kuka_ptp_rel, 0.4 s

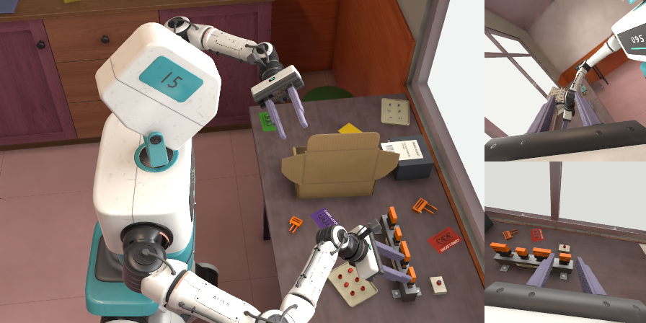R joints 80 31 -92 93 34 -62 -107, 672 -111 888, 76 7 -64, 9 -100 0, 55. L joints 85 85 -74 123 -12 42 -101, 394 130 1168, 21 -97 -8, -85 -15 -50, 50. Torso joints 313. Base. Camera 258 -986 2339, 1 65 -76, 100 -2 -1

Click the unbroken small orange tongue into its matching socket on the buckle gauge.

R: PTP_REL {A1 4.49, A2 3.87, A3 2.50, A4 10.02, A5 4.51, A6 -7.53, A7 0.23}
L: PTP_REL {A1 -0.01, A2 -0.08, A3 -0.01, A4 -0.09, A5 -0.03, A6 0.02, A7 0.03}
